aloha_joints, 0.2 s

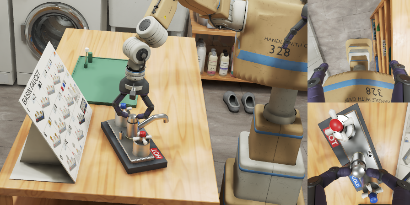R joints -47 145 0 77 -33 44 -145, 424 -526 970, 0 0 -100, 6 -100 0, 28, tips 0 -23 131, 0 22 131. L joints 166 -12 -124 82 -29 78 -61, 284 -8 1226, 0 0 -100, 0 -100 0, 126, tips 0 75 146, 0 -74 147. Torso joints 505. Base. Camera 1813 -330 1810, -87 -8 -48, -14 99 8
[2.905, -0.212, -2.160, 1.434, -0.504, 1.365, -1.071, 1.00, 0.000, 0.075, 0.146, 0.000, -0.074, 0.147, -0.814, 2.534, 0.008, 1.351, -0.574, 0.773, -2.527, 0.22, 0.000, -0.023, 0.131, 0.000, 0.022, 0.131, 0.505, 0.000, 0.000, 0.000]

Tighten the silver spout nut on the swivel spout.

[2.904, -0.214, -2.160, 1.433, -0.504, 1.365, -1.071, 1.00, 0.000, 0.075, 0.146, 0.000, -0.074, 0.147, -0.815, 2.520, 0.032, 1.351, -0.605, 0.754, -2.484, 0.21, 0.000, -0.026, 0.130, 0.000, 0.017, 0.131, 0.504, 0.000, 0.000, 0.000]
